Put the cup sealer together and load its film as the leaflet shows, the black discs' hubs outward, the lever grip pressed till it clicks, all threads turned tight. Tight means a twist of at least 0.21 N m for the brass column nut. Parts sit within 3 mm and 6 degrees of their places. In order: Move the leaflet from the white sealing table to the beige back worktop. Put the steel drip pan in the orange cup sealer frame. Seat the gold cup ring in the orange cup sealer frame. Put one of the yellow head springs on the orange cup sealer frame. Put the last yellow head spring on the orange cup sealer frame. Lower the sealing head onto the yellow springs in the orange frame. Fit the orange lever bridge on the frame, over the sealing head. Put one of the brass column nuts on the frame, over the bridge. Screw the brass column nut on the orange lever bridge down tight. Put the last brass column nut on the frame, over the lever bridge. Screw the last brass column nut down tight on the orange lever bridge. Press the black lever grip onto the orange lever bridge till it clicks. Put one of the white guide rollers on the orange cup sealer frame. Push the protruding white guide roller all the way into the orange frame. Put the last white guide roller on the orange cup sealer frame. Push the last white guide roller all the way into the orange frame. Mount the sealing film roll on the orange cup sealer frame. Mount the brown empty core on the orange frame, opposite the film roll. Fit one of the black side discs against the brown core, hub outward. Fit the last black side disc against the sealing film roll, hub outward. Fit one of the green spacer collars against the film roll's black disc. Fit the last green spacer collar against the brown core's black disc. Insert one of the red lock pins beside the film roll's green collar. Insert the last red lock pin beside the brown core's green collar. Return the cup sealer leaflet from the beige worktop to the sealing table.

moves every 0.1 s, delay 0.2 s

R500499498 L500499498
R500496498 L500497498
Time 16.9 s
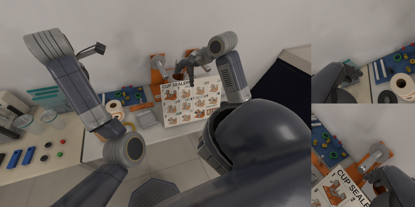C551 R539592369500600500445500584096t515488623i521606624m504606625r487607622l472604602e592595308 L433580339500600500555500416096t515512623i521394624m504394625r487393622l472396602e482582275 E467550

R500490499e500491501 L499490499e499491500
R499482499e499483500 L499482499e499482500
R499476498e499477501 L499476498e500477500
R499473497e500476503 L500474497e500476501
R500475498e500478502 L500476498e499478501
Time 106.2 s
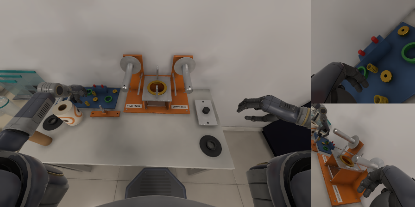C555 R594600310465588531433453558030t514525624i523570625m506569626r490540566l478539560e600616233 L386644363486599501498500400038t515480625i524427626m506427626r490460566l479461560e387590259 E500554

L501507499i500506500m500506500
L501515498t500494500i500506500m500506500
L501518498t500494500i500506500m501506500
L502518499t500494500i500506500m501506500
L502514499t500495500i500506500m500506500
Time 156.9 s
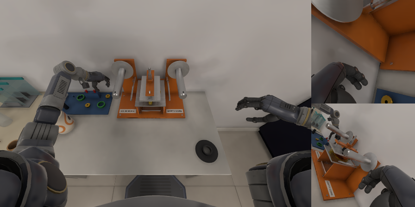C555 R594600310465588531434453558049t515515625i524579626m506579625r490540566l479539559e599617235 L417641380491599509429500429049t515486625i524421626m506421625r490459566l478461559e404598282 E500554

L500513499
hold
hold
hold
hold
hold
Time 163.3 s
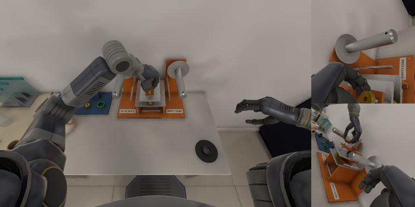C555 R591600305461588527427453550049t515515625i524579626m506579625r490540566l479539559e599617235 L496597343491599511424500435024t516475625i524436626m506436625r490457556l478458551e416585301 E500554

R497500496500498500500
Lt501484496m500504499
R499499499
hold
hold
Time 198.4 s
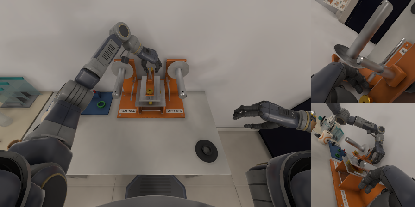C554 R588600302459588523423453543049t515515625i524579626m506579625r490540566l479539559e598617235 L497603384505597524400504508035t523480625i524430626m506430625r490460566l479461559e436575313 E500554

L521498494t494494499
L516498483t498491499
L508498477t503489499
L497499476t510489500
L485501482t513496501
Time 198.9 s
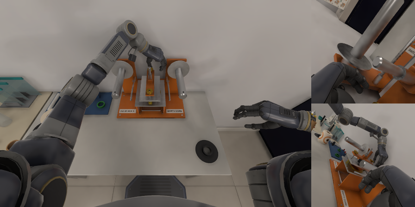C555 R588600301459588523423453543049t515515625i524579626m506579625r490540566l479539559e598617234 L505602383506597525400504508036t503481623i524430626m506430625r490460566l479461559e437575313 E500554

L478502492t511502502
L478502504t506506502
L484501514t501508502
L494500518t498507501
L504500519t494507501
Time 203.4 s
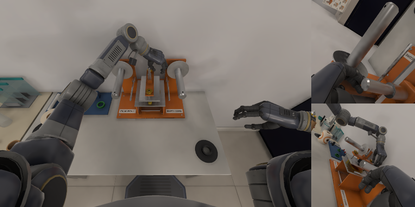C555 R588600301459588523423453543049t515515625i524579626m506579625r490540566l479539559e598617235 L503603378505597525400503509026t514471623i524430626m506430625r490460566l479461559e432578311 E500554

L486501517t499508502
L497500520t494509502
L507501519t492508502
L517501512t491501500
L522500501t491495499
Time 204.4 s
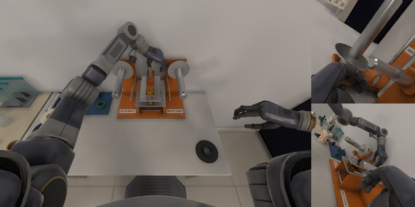C555 R588600301459588523423453543049t515515625i524579626m506579625r490540566l479539559e599617234 L505604382505597526400503508044t497489623i524430626m506430625r490460566l479461559e437576312 E500554

L474504490t523489501
L474502511t514500501
L483501521t504507502
L492500517t498511502
Lt492511502
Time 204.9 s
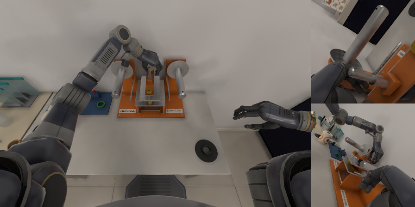C554 R588600301459588524423453543049t515515625i524579626m506579625r490540566l479539559e598617235 L497603379506597525400503508021t519465622i524429626m506430625r490460566l479461559e430578311 E500554

Lt490508501
Lt496502500
Lt499499500
hold
L499499499497500501500m500499500
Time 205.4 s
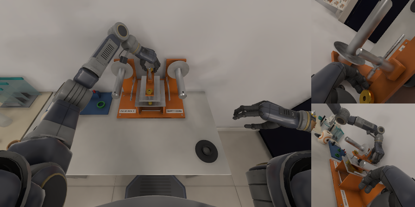C555 R588600301459588523423453543049t515515625i524579626m506579625r490540566l479539559e598617234 L495603383505597525400503508033t514478624i524429626m506430625r490460566l479461559e432576311 E500554

L499498501491500504500
L500497501490490504500
L501498500495472502500
L499499498499461500500e475512491
L498498497500457499500
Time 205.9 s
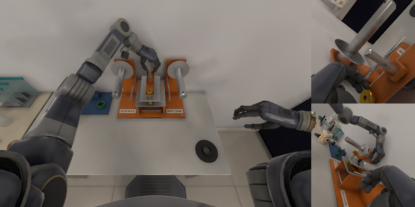C555 R588600301459588523423453543049t515515625i524579626m506579625r490540566l479539559e598617234 L495603383499599514400499496033t515477624i524429626m506429625r490460566l479461559e433574312 E500554

L499499498500456499500
L501499499500457499500
L501500500500457500500
L501500500500456500500
L501499500501456500500e520491508
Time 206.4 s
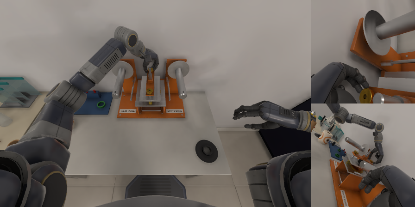C555 R588600301459588523423453543049t515515625i524579626m506579625r490540566l479539559e598617235 L495603383490599509434500425033t515477624i524429626m506429625r490460566l479461559e428576311 E500554

L500499500500457500500
L499498499500466500500
L499499498500483500500
hold
hold
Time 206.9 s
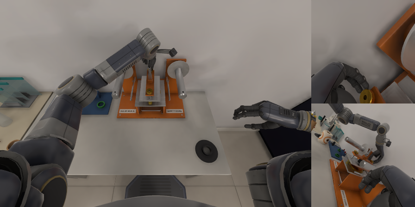C555 R588600301459588523423453543049t515515625i524579626m506579625r490540566l479539559e598617235 L495602383486599500500500400033t515477624i524429626m506429625r490460566l479461559e438572314 E500554

hold
L499499499500502500500t500495500i500506500m500505500
hold
L499500499500502500500t500495500i500506500m500505500
L499500499500503500500t500499500i499502500m500501500
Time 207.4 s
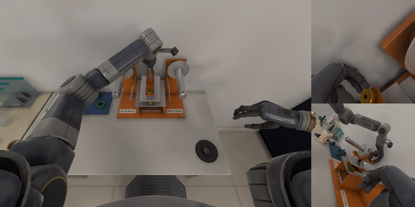C555 R588600301459588523423453543049t515515625i524579626m506579625r490540566l479539559e598617235 L495602383486599500500500400028t515475624i524432626m506432625r490460566l479461559e438572314 E500554

L499500498500504500500t502484495i498509497m500507497r500500499l500500499
L499500498500506500500t504468488i497517494m500514494r500500497l500500498
L499500498500516500500t505458480i497523491m499520491l501500497e487501497
L499499498500528500500t504463483i497522492m499517492r500500497
L500499498500533500500t503471489i498518494m500512495r500500497l501499497
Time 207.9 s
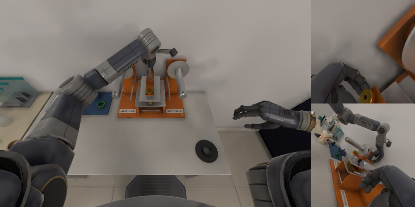C555 R588600301459588523423453543049t515515625i524579626m506579625r490540566l479539559e598617235 L495603383486599501493500400023t515472624i524433626m506434625r490460565l479461558e437573314 E500554

L501499498500534499500t503471488i498519493
L501499498500534499500t502467485i498522492m500513494r500500497l500500498
L502499497500532500500t501464483i497524491m500514493l500500498
L502499497500520500500t500462482i497525491m500514493r499500497l500500498
Li498526490l500499498
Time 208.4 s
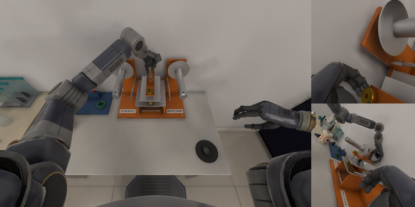C555 R588600301459588523423453543049t515515625i524579626m506579625r490540566l479539559e599617234 L495603383489599510435500424020t519470624i523432626m505438624r491460560l479460554e427576310 E500554

L503499496500502499500r500499498
Lt497463481l500499499
hold
L503499496499505500500r499499499l500499499e500497501
L503499496500509500500e500497501
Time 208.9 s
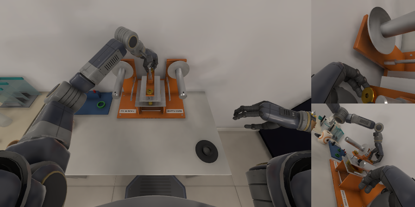C555 R588600301459588523423453543049t515515625i524579626m506579625r490540566l479539559e598617234 L494603383491599511427501432020t519470624i525432626m506439624r490459557l479459551e427577309 E500554

L503499495500510500500
L503499495499510500500t497463482m500512494r500498499
L503499495499511500500
L503499495500511500500
hold
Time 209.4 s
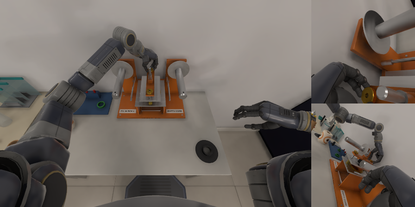C555 R588600301459588523423453543049t515515625i524579626m506579625r490540566l479539559e599617234 L494603384492599512419501441020t519470623i525432626m506439624r490458556l478458551e427576309 E500554

Lt496463482
L504499494499502500500
hold
Lt498471489i497520494m500509496
L503498495t498490497i499507498m500503498
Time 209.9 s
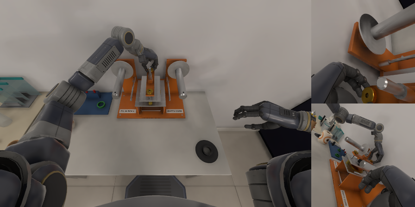C555 R588600301459588523423453543049t515515625i524579626m506579625r490540566l479539559e599617234 L494603384493599513415501448020t519470624i525432626m506439624r490457556l478458550e427576309 E500554

Lt500501500i500499500m500499500
L503498494t500502500i500498500m500498500
L503497495t500502500i500497500m500497500
L501497496t500503500i500496500m500497500
L500497497t499510500i500492500m501490500r500502504l501502502
L498496499t498510500i499495500m501488500l500502505
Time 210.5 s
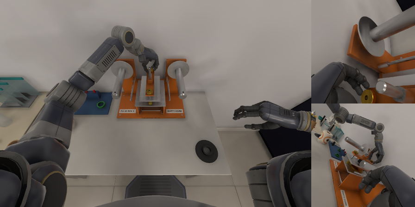C555 R588600301459588523423453543049t515515625i524579626m506579625r490540566l479539559e598617234 L495602383494599513414501449029t518475624i525428626m506433625r490457556l478458550e427576310 E500554

L498493500t498506500i499498499m500492500r500502507l500501504
L497485499t498501500m500498500r500500504l500501506
L494477496500498500500r500500504
L479476487500492500500
L462480479499487499500r500500502l501500502e467498487
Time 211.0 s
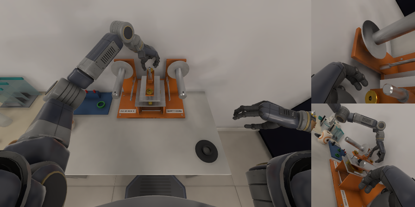C555 R588600301459588523423453543049t515515625i524579626m506579625r490540566l479539559e598617234 L495597383493599513414501449045t516483624i524424625m506423625r490459563l478461557e427574311 E500554

L453483476499485498500e461501481
L452484475500484499500r500501501e464502479
L454484475500484499500r500501501e467502478
L454484475499484499500e470500478
L454484475499484499500e473502477
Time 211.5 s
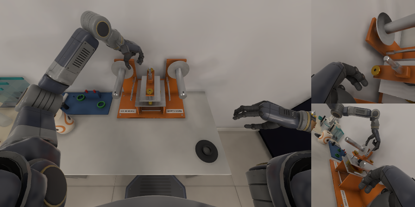C555 R588600301459588523423453543049t515515625i524579626m506579625r490540566l479539559e599617235 L474587371492599511430502429044t515483624i524424625m506423625r490459565l479461560e411573303 E500554

L454484475499484498500e475501476
L454485475499484498500e476498475
L453485476499484499500e477496475
L453486476499484499500
L452489477499484499500
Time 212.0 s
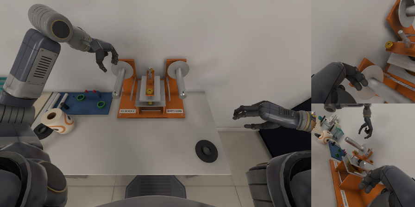C555 R588600301459588523423453543049t515515625i524579626m506579625r490540566l479539559e599617235 L446577357493599508458504409044t515483624i524424625m506423625r490460566l479461560e393574286 E500554

L451496481499483499500
L450503485499482498500e487507472
L450512491500482498500e489511470
L451520496500482499500
L454527501499483499500
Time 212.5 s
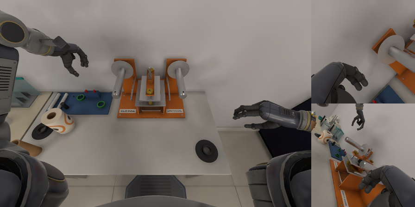C555 R588600302459588523423453543049t515515625i524579626m506579625r490540566l479539559e599617235 L419577348494600505490504401044t515483624i524424625m506423625r490460566l479461560e385577270 E500554

L457531504499483499500
L459533506500484499500
L460534506500484500500e503516485
L460534506500484500500e503514488
L459533506501484499500e505514491
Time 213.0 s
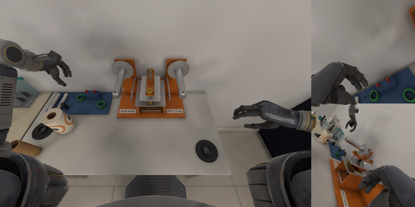C555 R588600302459588523423453543049t515515625i524579626m506579625r490540566l479539559e599617235 L397593349496600502519503402044t515483624i524424625m506423625r490460566l479461560e386586262 E500554

L460534506500485499500e506513495
L460534506500484499500e505510498
L460534507500484499500
L460533507500484499500
L460533506501484499500
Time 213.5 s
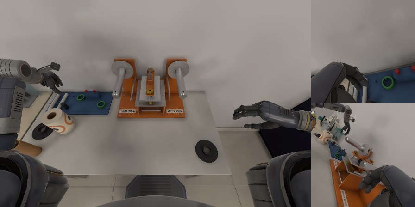C555 R588600302459588523423453543049t515515625i524579626m506579625r490540566l479539559e599617235 L372614353498600500550501413044t515483624i524424625m506423625r490460566l479461560e389593258 E500554

L462534506501485500500
L468537505500488500500e505503508
L477540504500491500500e505504507
L488535503501495500500
L497526501501498501500
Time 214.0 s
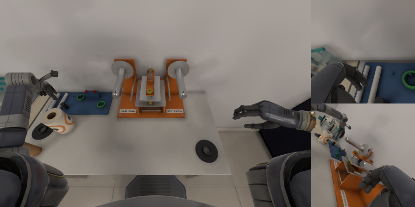C555 R588600301459588523423453543049t515515625i524579626m506579625r490540566l479539559e599617235 L353635356500600499570499429044t515483624i524423625m506423625r490460566l479461560e391596262 E500554

L500513500
hold
hold
hold
hold
hold
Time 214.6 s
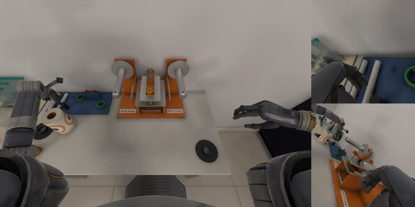C555 R588600301459588523423453543049t515515625i524579626m506579625r490540566l479539559e599617235 L352642357500600500571500430044t515483624i524424625m506423625r490460566l479461560e393598262 E500554

L501499500
L502499500
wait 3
L501505499t500495500i500504500m500504500
L501510499
L501514499i500504500m500504500
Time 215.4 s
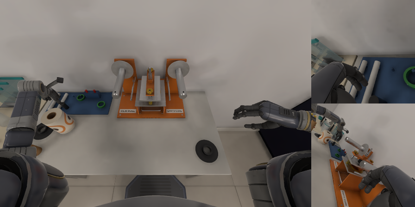C555 R588600301459588523423453543049t515515625i524579626m506579625r490540566l479539559e599617235 L353642357500600500571500430044t515483624i524424625m506423625r490460566l479461560e394599263 E500554

L501515499t499497500i500504500m500504500
L501514498t499497500i500504500m500504500
L501511498t500497500i500504500m500504500
L501508499t500496500i500504500m500504500
L501505499i500504500m500504500
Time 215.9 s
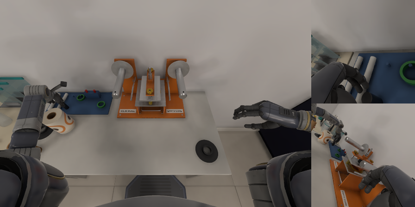C555 R588600301459588523423453543049t515515625i524579626m506579625r490540566l479539559e599617235 L353650356500600500571500430031t515476624i524431625m506431625r490460566l479461560e396602262 E500554

Lt500496500i500504500m500504500
L500500499t500496500i500504500m500504500
Lt500496500i500504500m500504500
Lt500501500i500505500m500499500
Lt500495499i499501500m500502499
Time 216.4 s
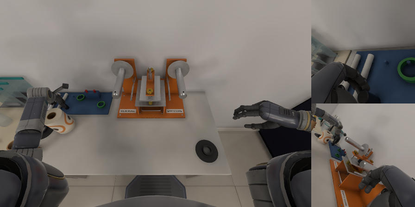C555 R588600301459588523423453543049t515515625i524579626m506579625r490540566l479539559e599617235 L353652356500600500571500430021t515472624i524436625m506436625r490460566l479461560e396602263 E500554

Lt501486496i499504498m500506497r500500498l500500498
Lt502483495i499505497m500507497r500500497l501500497
Lt501488497i499505498m500506498r500500497
L500497499t501487496i499507498m499507498r500500497l501500497
L501487499t501486496r500500497
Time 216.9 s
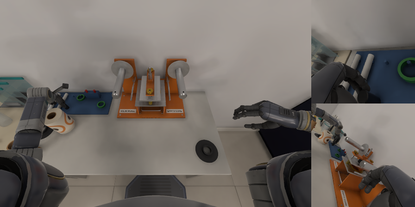C555 R588600301459588523423453543049t515515625i524579626m506579625r490540566l479539559e599617235 L353652356500600500571500430018t515470624i524437625m507436625r490460564l479461558e396602263 E500554

L503475499500501500500r500500497l500500498e493492498
L514466500500505500500i498507498m500507497r500500497l500500498e492492496
L526462500500509499500t501485496l500500498e494494495
L536463501500512499500i498508498m500508497r500499497l500499498e496496495
L541466501500514500500t501482494i499509497m500509496e497497497
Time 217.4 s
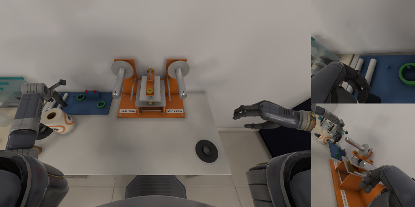C555 R588600301459588523423453543049t515515625i524579626m506579625r490540566l479539559e599617235 L356643357499600500569500427018t515470624i524437625m506437625r490460560l479461554e394600261 E500554

L544468501500514500500t501481494i499510497l500499499e497497499
L544468501500515500500r499499499l500499499e497495503
L544468501500515499500e497492506
L544468501500515499500e496490509
L544469501499515500500r500498499l500499499e496489512
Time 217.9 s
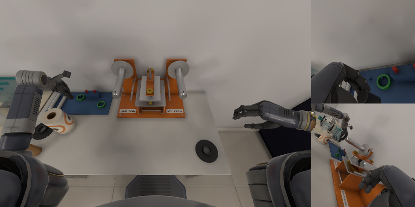C555 R588600301459588523423453543049t515515625i524579626m506579625r490540566l479539559e599617235 L380623358499600501546501411017t515470624i524438625m506437625r490459557l478459552e392597260 E500554

L544468501500515500500e497488514
L543468501500515499500e498486516
L543469501500515499500e499485518
L544470501500515500500e500484521
L545470501500515500500e501483523
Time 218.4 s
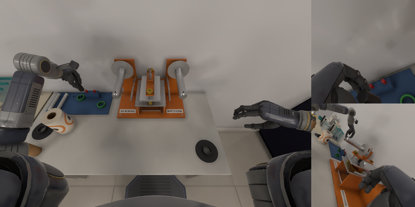C555 R588600301459588523423453543049t515515625i524579626m506579625r490540566l479539559e599617235 L404606359500600500519500402017t515470624i524438625m506437625r490457556l478458551e390591268 E500554

L545472501500514499500e504483524
L546473501500514499500e506483525
L547476501500515500500e508483526
L548477501500515500500
L548478501500515500500
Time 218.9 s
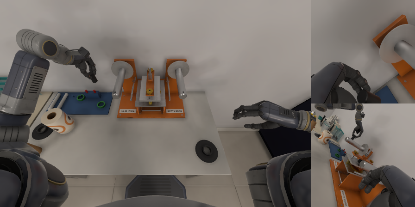C555 R588600301459588523423453543049t515515625i524579626m506579625r490540566l479539559e599617235 L429590360500600500491500400017t515470624i524438625m506437625r490457556l478458551e392581281 E500554

L549480501500515499500
L549481501500514499500e519484527
L549481501500514500500e520482526
L549482501500515500500e523482526
L550482501500515500500e525482525
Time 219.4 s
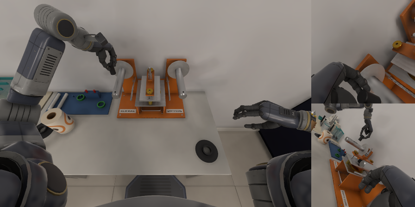C555 R588600301459588523423453543049t515515625i524579626m506579625r490540566l479539559e598617235 L457579361500600500463500407017t515470624i524438625m506437625r490457556l478458551e401572296 E500554

L549481501500514499500
L549481500500514499500
L549483500501514500500
L546488501501514500500
L530502500500509499500
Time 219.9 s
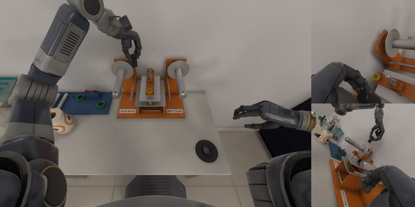C555 R588600301459588523423453543049t515515625i524579626m506579625r490540566l479539559e598617235 L484569363500600500439500421017t515470624i524438625m506437625r490457556l478458551e418562309 E500554

L513514499500504499500e504506501
L502512499e499506499
hold
hold
hold
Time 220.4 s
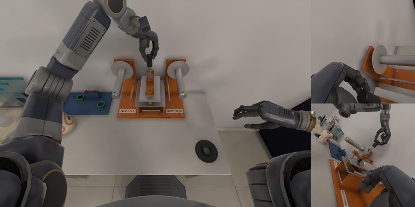C555 R588600301459588523423453543049t515515625i524579626m506579625r490540566l479539559e598617235 L496571363500600500430500429017t515470624i524438625m506437625r490457556l478458551e422563311 E500554

hold
hold
L498500499
L497500499
hold
